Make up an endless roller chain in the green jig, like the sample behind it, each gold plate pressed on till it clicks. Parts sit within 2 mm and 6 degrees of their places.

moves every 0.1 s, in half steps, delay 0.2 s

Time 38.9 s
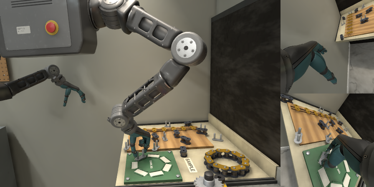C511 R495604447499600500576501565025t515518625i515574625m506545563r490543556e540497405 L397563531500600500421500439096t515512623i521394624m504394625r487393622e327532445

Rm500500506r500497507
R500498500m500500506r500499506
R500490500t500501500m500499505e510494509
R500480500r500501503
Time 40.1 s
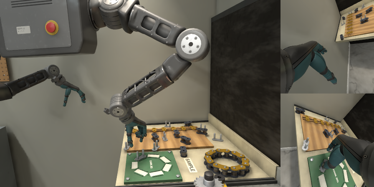C511 R490595456499600499563501578031t515515625i515579625m506543574r490540566e544494409 L397563531500600500421500439096t515512623i521394624m504394625r487393622e327532445

R465502560499464502500
R474506544500474500500
R484506524500484500500
R492504512
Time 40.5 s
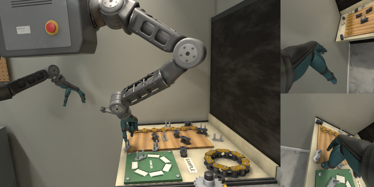C511 R480595472500600499536501593031t515515625i515579625m506543574r490540566e543499414 L397563531500600500421500439096t515512623i521394624m504394625r487393622e327532445

hold
hold
R500500500500498500500
hold
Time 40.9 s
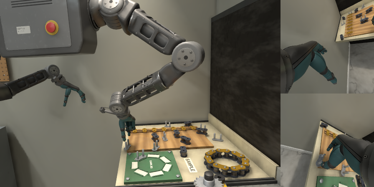C511 R478596475500600499529501596031t515515625i515579625m506543574r490540566e542502415 L397563531500600500421500439096t515512623i521394624m504394625r487393622e327532445

hold
hold
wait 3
R499510497501500503500
R499520496
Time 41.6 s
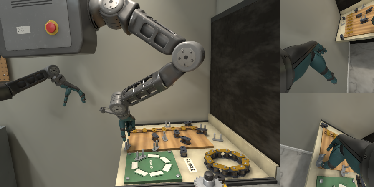C511 R478596475500600499528501596031t515515625i515579625m506543574r490540566e542501416 L397563531500600500421500439096t515512623i521394624m504394625r487393622e327532445

R499528497502498501500
R498530499t500501500i500499500
R500524500t500505499i500495499r500500499
R500514500t500501500i500499500r501500500
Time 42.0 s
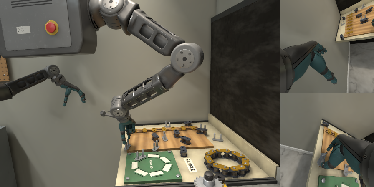C511 R478600475499600500527500596031t515515625i515579625m506543574r490540566e541503415 L397563531500600500421500439096t515512623i521394624m504394625r487393622e327532445

R500506500t500505500i500496500r500500499e500504506
R500502500t500499500i500501500r500500501
Ri500501500
Rt500504500i500496500
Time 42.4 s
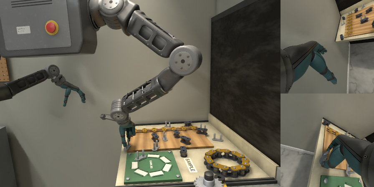C511 R478603475499600500527500596025t515519624i515575625m506543574r490540566e540505415 L397563531500600500421500439096t515512623i521394624m504394625r487393622e327532445

Rt500504500i500496500
Rt500504500i500496500
Rt500501500i500498500r500500499
Rt500506499i501494499m500500499r500500498
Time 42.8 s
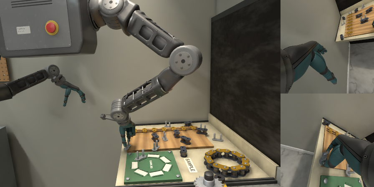C511 R478603475499600500527500596023t515520624i515574625m506543574r490540567e540504415 L397563531500600500421500439096t515512623i521394624m504394625r487393622e327532445

Rt500510498i501490498m500500497r500500497
Rt500511498i501489498r500500497
Rt501512498i501489498m500500497r500500497
Rm500500497r500500497
Rm500500497r500500497
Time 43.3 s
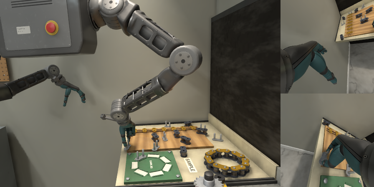C511 R478603475499600500527500596021t515521624i515573625m506543571r490540563e540504415 L397563531500600500421500439096t515512623i521394624m504394625r487393622e327532445

Rm500500497r500500497
R500498500
R500488500m500500497r500501497
R500474500
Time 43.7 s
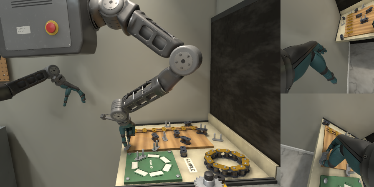C511 R478603475499600500527500596021t515521624i515573625m506543567r490541559e540504415 L397563531500600500421500439096t515512623i521394624m504394625r487393622e327532445

R501454498
R502442492m500501498r500501499
R506448475499496497500
R510464453499490496500
